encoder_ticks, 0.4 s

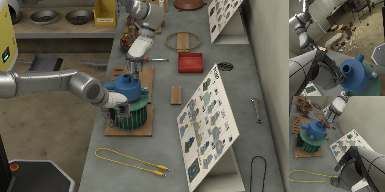R joints 94 90 -105 123 94 -30 4, 582 -328 225, 0 0 -100, 71 70 0, 9, tips 16 32 134, 17 69 136, 7 47 81, -11 44 71. L joints 88 32 -70 80 122 -71 -59, 631 -49 236, 0 0 -100, 48 88 0, 0, tips 17 -44 134, 25 -60 136, 7 -58 135, -11 -47 60. Torso joints 723. Base. Camera 798 -1569 1246, -7 80 -59, 100 6 -4
3119,3077,854,3451,3114,1707,2096,9,16,32,134,17,69,136,7,47,81,-11,44,71,3044,2414,1250,2954,3438,1235,1382,0,17,-44,134,25,-60,136,7,-58,135,-11,-47,60,723,0,0,2048

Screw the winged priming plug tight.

3118,3077,853,3453,3110,1708,2100,9,15,33,134,16,69,136,7,47,81,-11,44,70,3064,2283,1295,2739,3463,949,1037,0,17,-44,135,24,-60,135,7,-59,135,-11,-47,60,725,0,0,2048
